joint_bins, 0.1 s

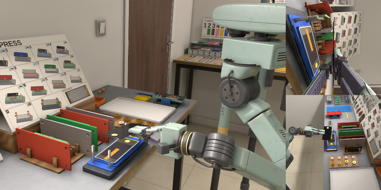R joints -98 50 83 132 61 53 -36, 630 -40 953, 41 -91 -8, -7 -12 99, 1. Torso joints 617. Base. Camera 1034 572 1306, -54 -78 -31, -83 56 3

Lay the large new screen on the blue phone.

120 124 136 130 131 124 126 0 128 128 128 128
